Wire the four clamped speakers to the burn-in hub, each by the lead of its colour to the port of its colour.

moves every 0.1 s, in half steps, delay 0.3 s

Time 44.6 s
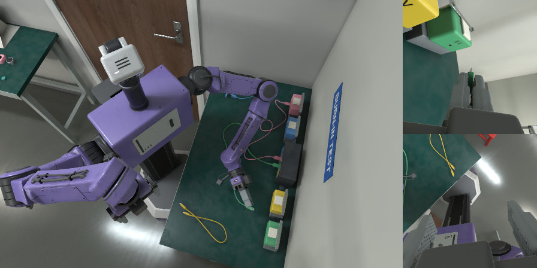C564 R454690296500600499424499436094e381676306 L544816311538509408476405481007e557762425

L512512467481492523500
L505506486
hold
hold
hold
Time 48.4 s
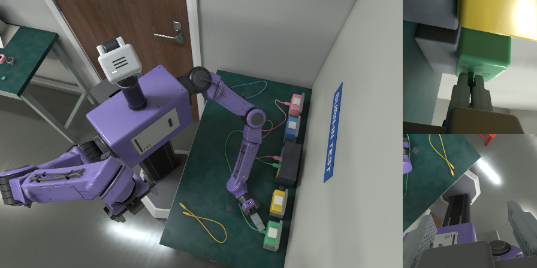C564 R453690297500600499423500436094e381676307 L554829297546500411500400500007e547774406

L496500500
hold
hold
hold
L498500502500500502521
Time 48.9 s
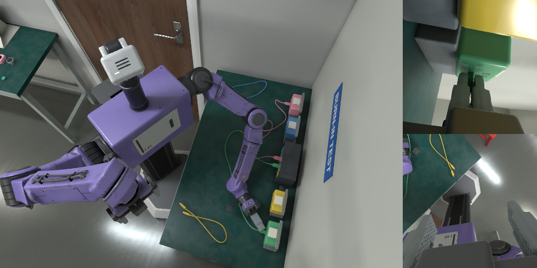C564 R455690296500600499424499436094e382676306 L554829297546500411500400500007e548774406

hold
hold
L500500500
hold
L500500502
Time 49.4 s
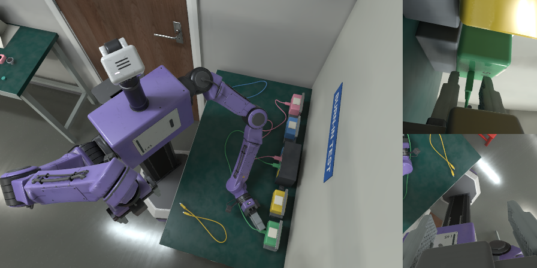C564 R454690296500600499423499436094e382676307 L553829297546500411500400500028e548774406

L495498512
L485494527
L476480539
L466454546500502502500e522482551
L464436544503504512500
L464428536507510532500
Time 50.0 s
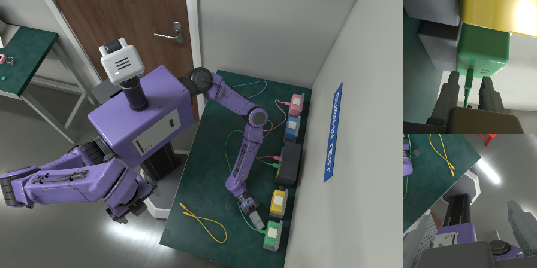C564 R454690296500600499423500436094e381676307 L552829300546501411501400500028e549774408

L463444528513514557500
L459468522518520585500
L453494520523520605500
L445510521528518619500
L433516523532512623500
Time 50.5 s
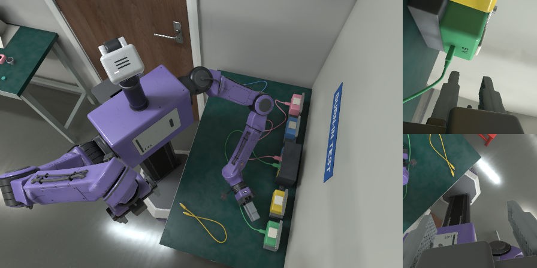C564 R454690296500600499424499436094e381676306 L545818307538516409525403493028e556764420

L423516526536504620500
L409514528539496616500
L397514529545486612500
L383514529553476606500e510442449
L369516532565466599500e505442426
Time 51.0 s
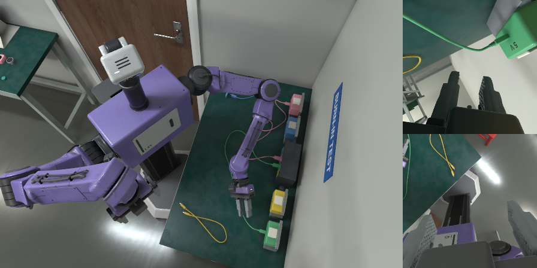C564 R454690296500600499423499436094e381676306 L532821311504552414584452475028e560753426

L357518533576458589500
L353520535588450578500
L353522535599448565500
L357526533607446553500
L365526530614446541500e437500353
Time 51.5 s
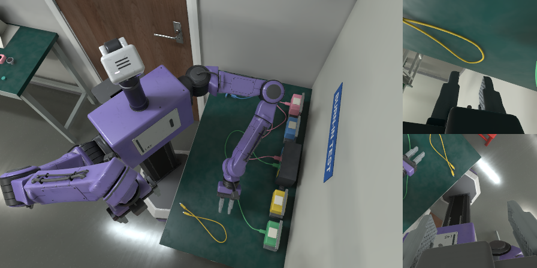C564 R454690296500600499424499436094e381676306 L508823317478576439597522493028e561743412

L373526528618448531500
L381524528619452522500
L387524525617456515500
L403518521603462509500
L425512516582472504500
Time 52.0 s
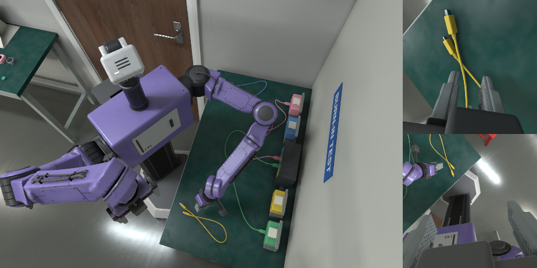C564 R454690296500600499423499436094e381676306 L483829322466594494580532550028e549742385

L450506510554482501500
L474504507530490501500
hold
hold
L500500500
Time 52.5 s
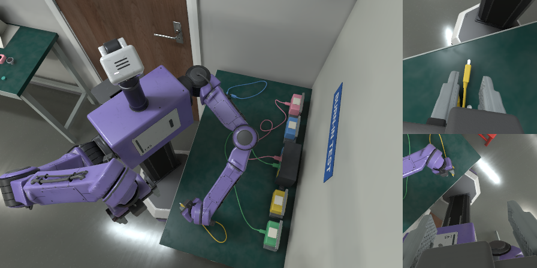C564 R454690296500600499423500436094e381676306 L468832325459584535567502574028e532749369

hold
hold
L494510504500500500487
L490522508
L487538513502500502500
L486546511
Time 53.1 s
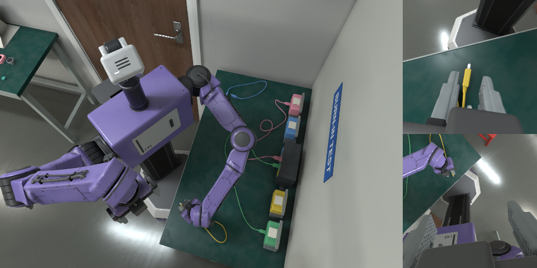C564 R454690296500600499424500436094e381676306 L468832325459584537567500575028e532750368

L492546506
L498538502
L504528498
L506516496
L506508496
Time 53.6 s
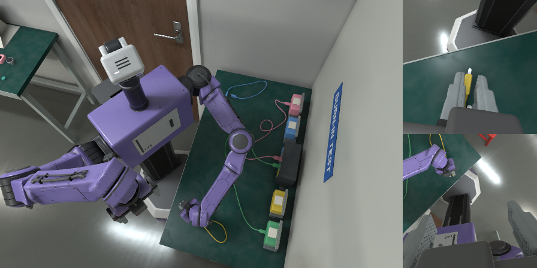C564 R454690296500600499423499436094e381676306 L466839326458583537567500575015e529755368

hold
L502500498
hold
hold
L500500500500500500485
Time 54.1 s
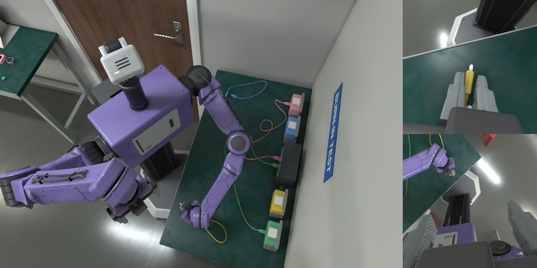C564 R454690296500600499424499436094e381676306 L467842326458583537567500574015e528756368

L500500500
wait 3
L500496500
L502488502500502502500
L512474509500508508500
L527462521501516516500
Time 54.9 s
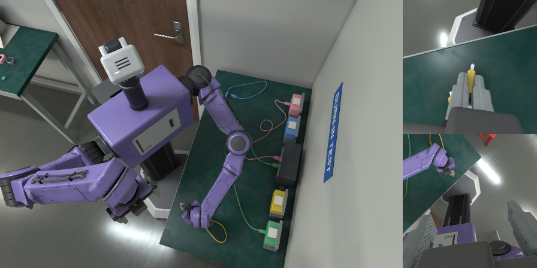C564 R454690296500600499424499436094e381676306 L467842326458583537567500574008e528756368

L552454538499528530500
L575450555498540542500
L593448566494552550500
L602450573493558554500
L604452575493564554500
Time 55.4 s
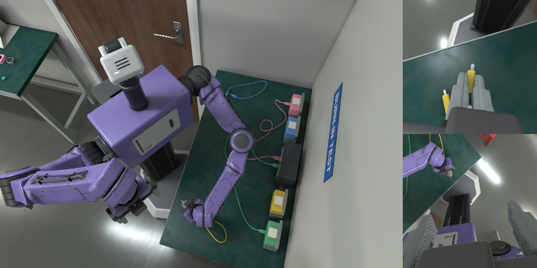C564 R454690296500600499423500436094e381676306 L471836329454579541573507568008e535753372

L604454577492570552500
L602456575492578548500
L601458571492584542500
L601462565496592538500
L601468559500598534500
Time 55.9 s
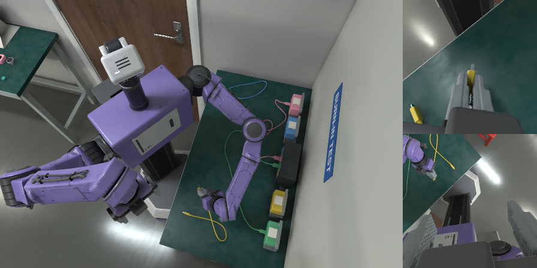C564 R454690296500600499424499436094e381676306 L491827343449565557586538534008e544748380

L601472551505604532500
L604478543511608530500
L608482535521612529500
L613488527529612529500
L621492518541612530500
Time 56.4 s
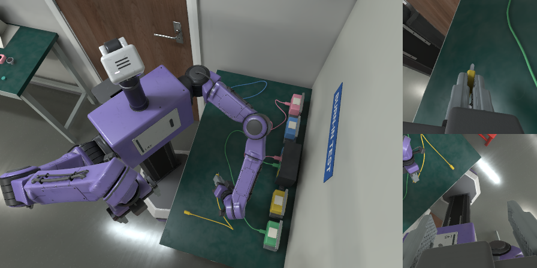C564 R454690296500600499423499436094e381676306 L510821356478556579577560479008e541737374

L631498510551610530500
L642502501561604529500
L650504491569598529500
L653508485577588526500e437552471
L647510479581578524500e451566482
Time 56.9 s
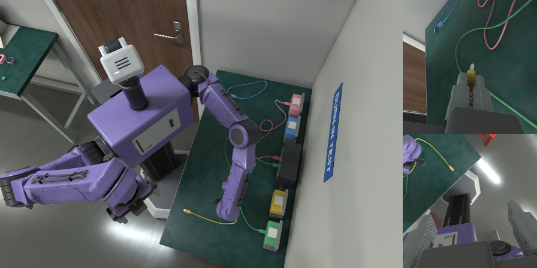C564 R454690296500600499423499436094e381676306 L532819361531538587535581453008e526734363

L623508480571558517500e468568492
L593506482556542509500
L555504487534524504500
L528502491
hold
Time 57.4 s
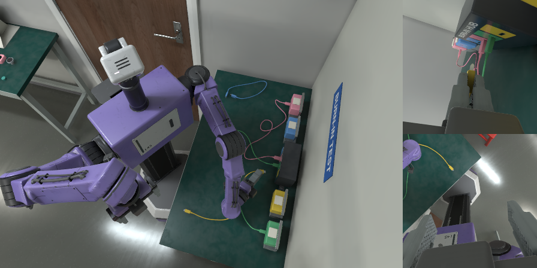C564 R454690296500600499423499436094e381676306 L560821359569507572502599489008e517745359

L504500498502504500500
hold
L500500500
L500500500
L504510506
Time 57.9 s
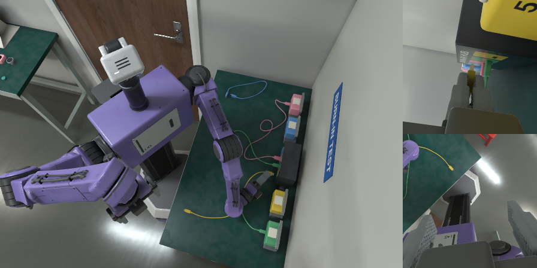C564 R454690296500600499423499436094e381676306 L565821357575500566500600500008e516747359

L509524514
L517540521
L525550527
L529544521
L529528511
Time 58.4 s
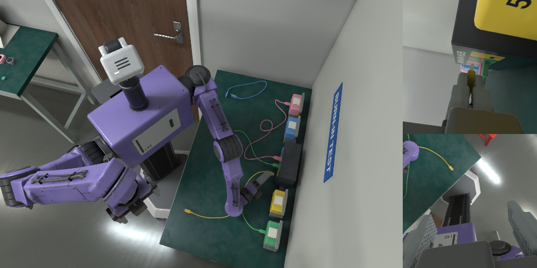C564 R454690296500600499423500436094e381676306 L566824359575500566500600500008e517750360

L524514501
L518504497
L516502493
L518500489500504502500
L529500487500506502500
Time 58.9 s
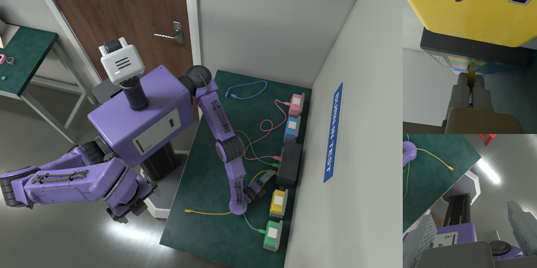C564 R454690296500600499423499436094e381676306 L571830361575500566500600500008e519756362

L543500484500510500500
L547500486
hold
hold
hold
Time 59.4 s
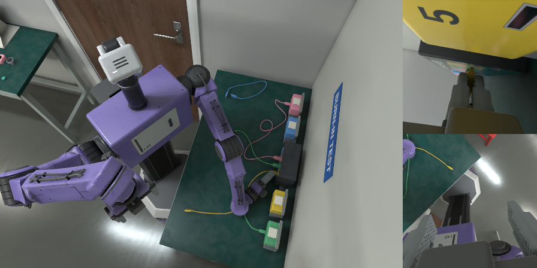C564 R453690297500600499424500436094e381676306 L572830361575500566500600500008e519758363

hold
L526500493500506500500
L516500495500504500500
L506500498498502500500
L498500500500500500500
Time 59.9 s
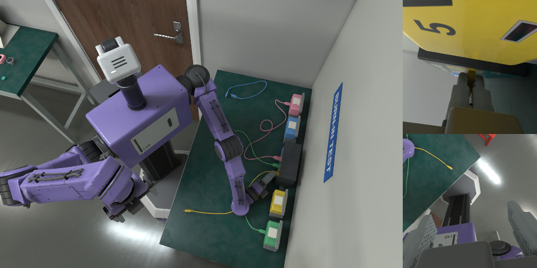C564 R452690297500600499423500436094e381676306 L573830360575500566500600501008e519758363

hold
L496500500
hold
hold
hold
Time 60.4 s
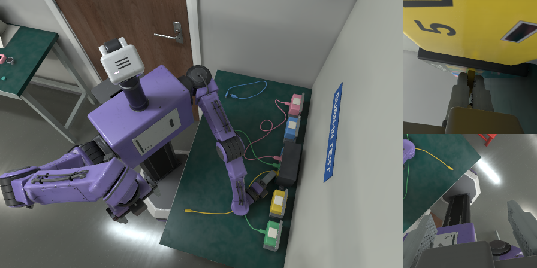C564 R454690296500600499424499436094e381676306 L573830360575500566500600501008e519756363

hold
hold
hold
hold
hold
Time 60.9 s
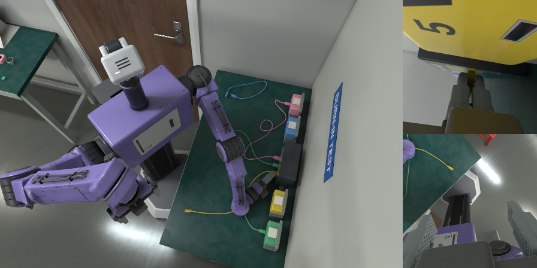C564 R454690296500600499423499436094e381676306 L573830360575500566500600501008e519756363

hold
hold
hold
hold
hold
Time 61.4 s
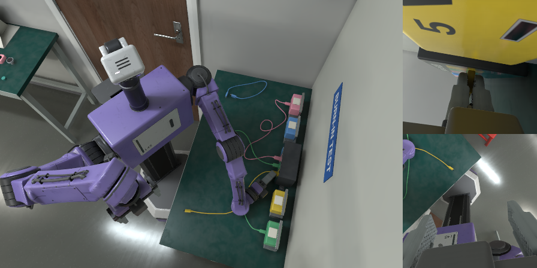C564 R454690296500600499423499436094e381676306 L573830360575500566500600501008e519756363

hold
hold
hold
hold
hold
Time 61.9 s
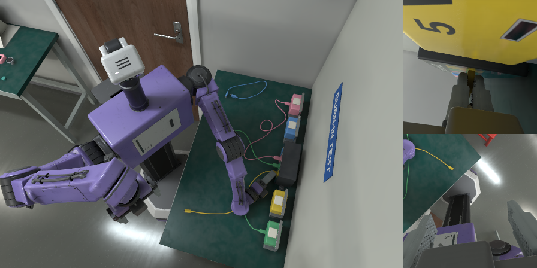C564 R454690296500600499424499436094e381676306 L573830360575500566500600501008e519756363

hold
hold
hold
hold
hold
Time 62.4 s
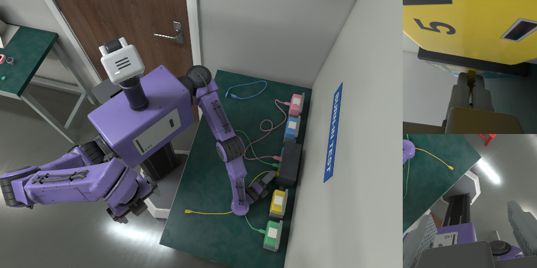C564 R454690296500600499424499436094e381676306 L573830360575500566500600501008e519756363

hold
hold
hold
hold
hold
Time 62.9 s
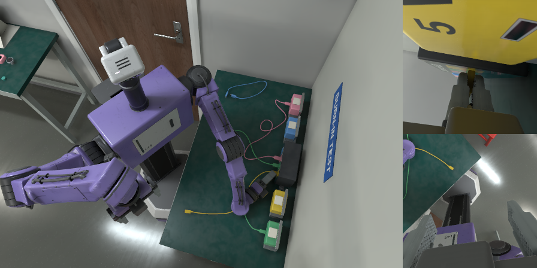C564 R454690296500600499424499436094e381676306 L573830360575500566500600501008e519756363

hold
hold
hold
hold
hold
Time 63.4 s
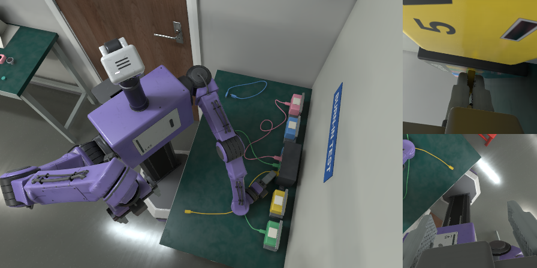C564 R454690296500600499424499436094e381676306 L573830360575500566500600501008e519756363

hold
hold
L496500500498500500523
hold
hold
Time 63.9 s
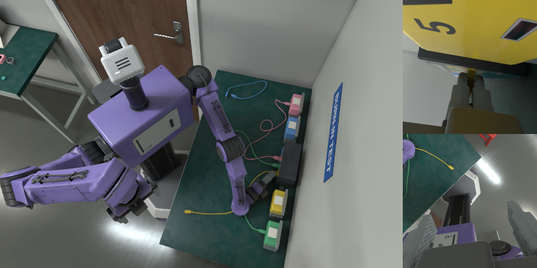C564 R454690296500600499423499436094e381676306 L573830360575500566500600501008e519756363

L500500500
hold
hold
L500500498
L492498492
L479496483
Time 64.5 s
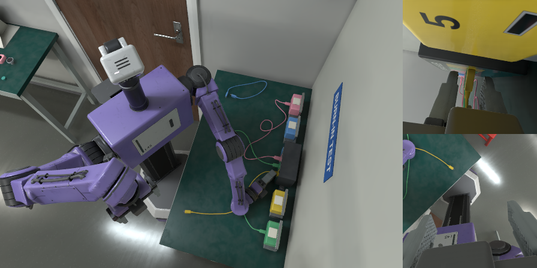C564 R454690296500600499423499436094e381676306 L573830360575500566500600500031e519756363

L465480476
L453460470
L447440470496506506500
L441430473489514517500e513376485
Re500500502 L435442471478532533500e540352500
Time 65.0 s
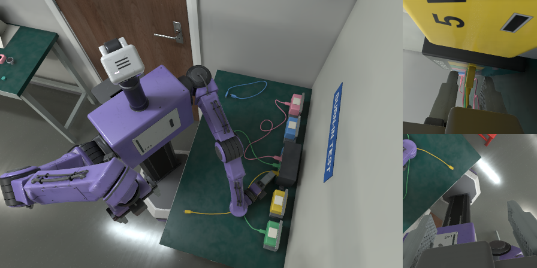C564 R454690296500600499423499436094e381676306 L569829358575500566500600500031e516754361

L424466463466552550500e557346521
L412490452461572562500e562360537
L403506444459586568500e556378545
L399514443465594570500
L397514443475600569500
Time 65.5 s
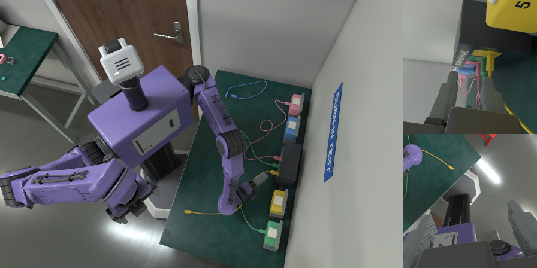C564 R454690296500600499424500436094e381676307 L558818352584521550481598490031e523729361

L399514445485604569500
L401514447491608564500
L401512449497612560500e574456587
L400512451501614556500e576470593
L396512453502616552500e572486591
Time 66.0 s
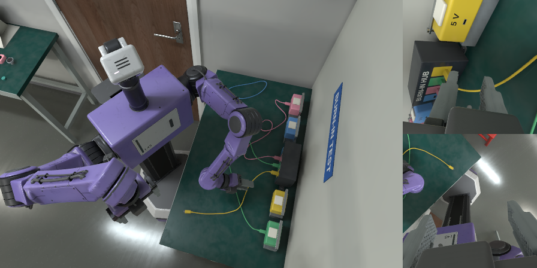C564 R454690296500600499424500436094e381676306 L539821340576564488435576501031e533711373

L390512453504618548500e560498579
L380516456506618542500
L370520458512618537500
L360526460518614533500
L350530463527608531500
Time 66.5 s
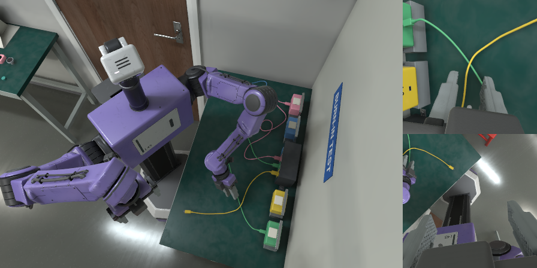C564 R454690296500600499424500436094e381676306 L519823330521583449433551555031e545708388

L346534465535598526500
L348534469541586522500
L369530476539570516500
L397524485533552510500
L434516493522532505500
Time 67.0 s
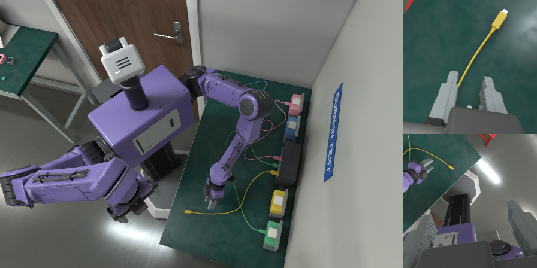C564 R455690296500600499423499436094e381676307 L491828323469589467481529594031e528706371

L466508498512518503500
hold
hold
hold
hold
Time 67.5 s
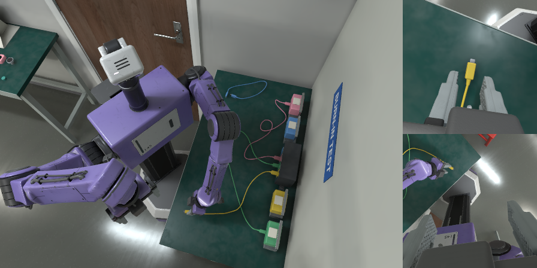C564 R454690296500600499423499436094e381676307 L474832320458590494508510599031e511709361

L496512498498500500500
L492524498
L490542498496500500500e512540489
L490552498e513550487
L492550498
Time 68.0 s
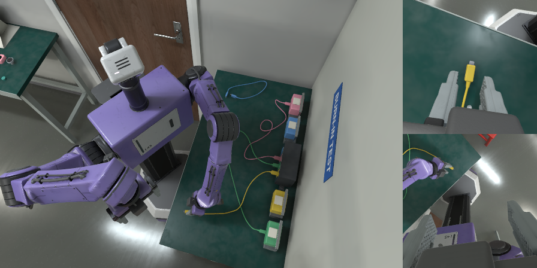C564 R454690296500600499424500436094e381676307 L474833320457590494509510599031e511710361

L496538498498498498500
L498522500
hold
hold
hold
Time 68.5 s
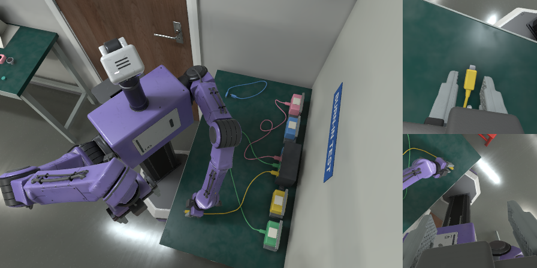C564 R454690296500600499424499436094e381676306 L472842319458590493508512599031e513718359

hold
L500500500500500500469
hold
hold
hold
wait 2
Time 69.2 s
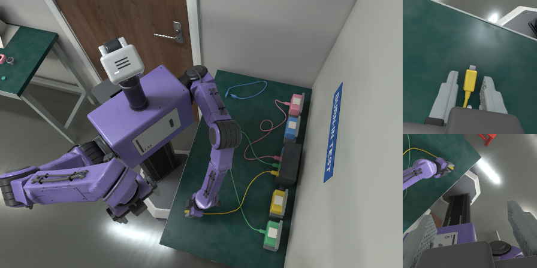C564 R454690296500600499423499436094e381676306 L472842319458590492508512599031e513718359

L500498500
L500492500
L508480502500492500500
L520466501500478502500
L544454500502452504500
L570448497502424506500
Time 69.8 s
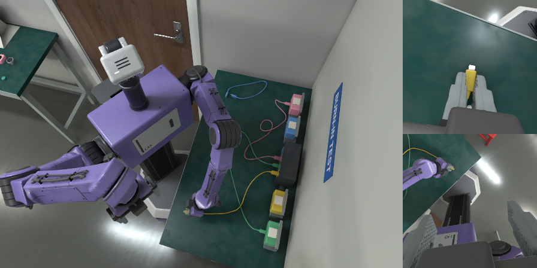C564 R454690296500600499424499436094e381676306 L472841319458590492507512599012e513717359

L592448498502400510500
L606450497503386512500
L614456499503380514500
L618462500505376514500
L620468500505376516500e605514597
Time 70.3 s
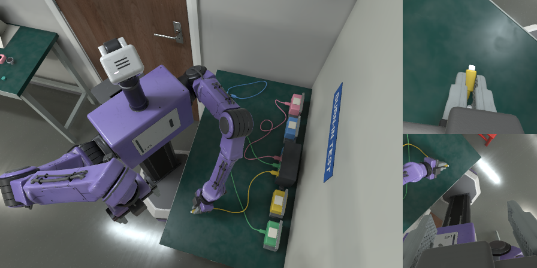C564 R454690296500600499424500436094e381676306 L485832319463589473459511591012e526709368

L622472500503376516500e595526596
L622478500503376516500e584536592
L624482500503374514500e568536579
L626484500503374514500
L626486500503374516500
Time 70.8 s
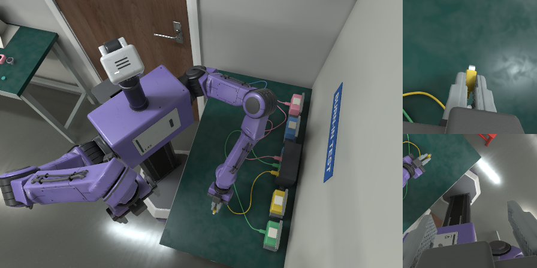C564 R454690296500600499424500436094e381676306 L509825319486587452405501530012e546711387

L626486498503376516500
L626486498503376516500e515518519
L624486498503378514500
L620486498503380512500
L604486497500394510500
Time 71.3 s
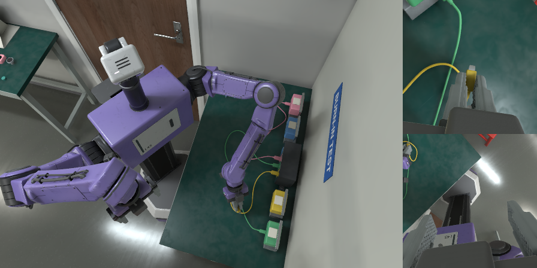C564 R454690296500600499423499436094e381676306 L533822319517588456415491448012e553716396

L578488498500418506500
L552492498500446504500
L528494499500470502500
hold
hold
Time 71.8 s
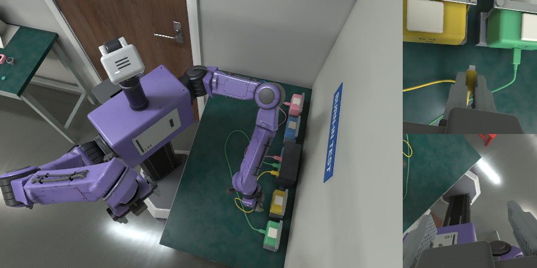C564 R454690296500600499424499436094e381676306 L552820318535590475466487407012e553718395

hold
hold
L505508512502500498500
L509518526508500496500
L518532545514500495500
L525542559518500495500
